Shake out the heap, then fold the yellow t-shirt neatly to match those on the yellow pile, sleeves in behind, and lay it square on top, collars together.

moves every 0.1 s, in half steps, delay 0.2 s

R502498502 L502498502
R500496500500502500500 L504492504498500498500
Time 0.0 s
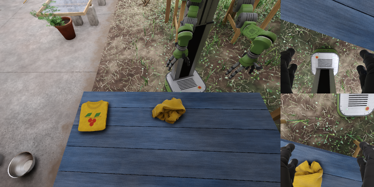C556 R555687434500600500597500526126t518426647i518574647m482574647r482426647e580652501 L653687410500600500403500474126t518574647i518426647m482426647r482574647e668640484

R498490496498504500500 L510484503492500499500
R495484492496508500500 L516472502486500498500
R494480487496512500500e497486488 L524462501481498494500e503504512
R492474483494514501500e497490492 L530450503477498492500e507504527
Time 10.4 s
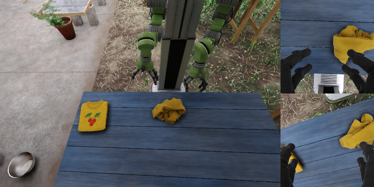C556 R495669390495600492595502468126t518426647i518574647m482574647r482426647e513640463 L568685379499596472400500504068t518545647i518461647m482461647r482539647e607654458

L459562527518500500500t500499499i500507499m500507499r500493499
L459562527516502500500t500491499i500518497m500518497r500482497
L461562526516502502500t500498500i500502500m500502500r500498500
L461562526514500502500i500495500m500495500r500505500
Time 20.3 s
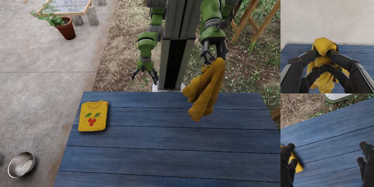C556 R495669390495600492595502468126t518426647i518574647m482574647r482426647e513640463 L570607359496547412400500505000t518502647i518487647m482495647r482505647e598641448

L517438486484500500500
L517440486484500502500
L515444486484500502500
L515448488486500500500
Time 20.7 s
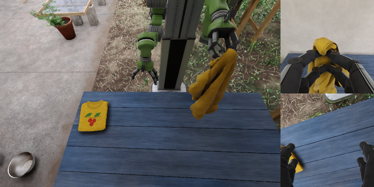C556 R495669390495600493595502468126t518426647i518574647m482574647r482426647e513640463 L573593355496536407400500505000t518502647i518487647m482495647r482505647e597638444

L513456491488500499500
L509468493492500501500
L506480497494500501500
hold
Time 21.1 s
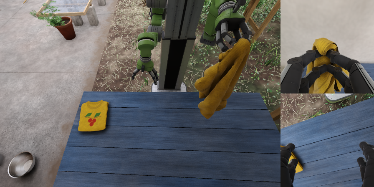C556 R495669390495600492595502468126t518426647i518574647m482574647r482426647e513640463 L576583352495527404400500505000t518502647i518487647m482495647r482505647e596635440

hold
hold
hold
hold
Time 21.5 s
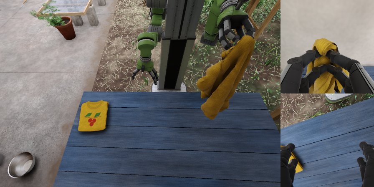C556 R495669390495600493595502468126t518426647i518574647m482574647r482426647e513640463 L576581351495526403400500505000t518502647i518487647m482495647r482505647e596635440

L502500504
hold
hold
hold
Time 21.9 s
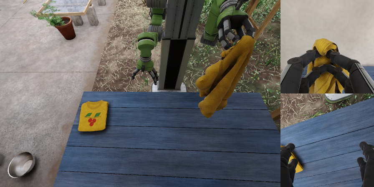C556 R495669390495600493595502468126t518426647i518574647m482574647r482426647e513640463 L576581351495526403400500505000t518502647i518487647m482495647r482505647e596635440

hold
hold
hold
hold
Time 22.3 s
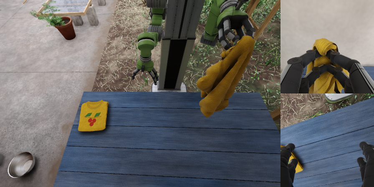C556 R495669390495600493595502468126t518426647i518574647m482574647r482426647e513640463 L576581351495526403400500505000t518502647i518487647m482495647r482505647e596635440

hold
hold
hold
hold
